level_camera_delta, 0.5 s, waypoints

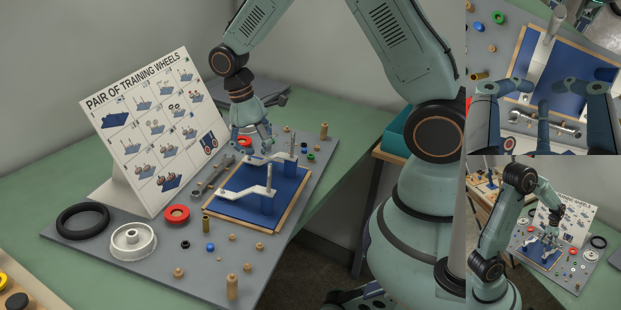R 73 555 902, 32 94 -12, -54 8 -84, 30, tips 0 -24 132, 19 11 132, -20 11 132. Base. Camera 644, 0 53 85, 100 0 0

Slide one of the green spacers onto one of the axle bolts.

R548523679518525536501t500500501i501501501m499500500 B500500500
